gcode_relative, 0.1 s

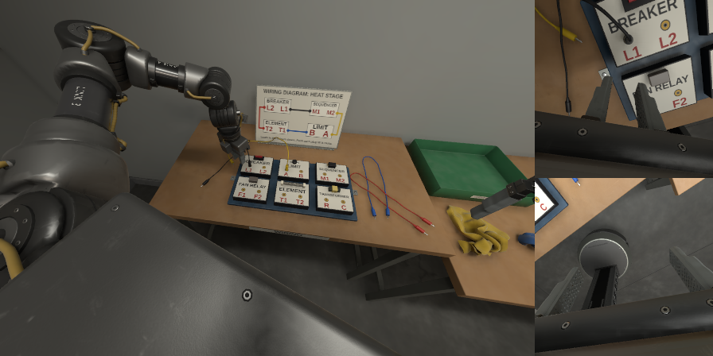R 435 -303 340, 0 0 -100, 0 -100 0, 110. L 493 363 133, 11 -2 -99, -22 -98 0, 30. Base. Head 28 53. Camera 115 35 643, 54 29 -79, 47 -88 0

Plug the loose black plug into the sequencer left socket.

T2 G91 G1 X-10.3 Y19.4 Z-6.8 A1.2 B6.4 C0.9 S30.1
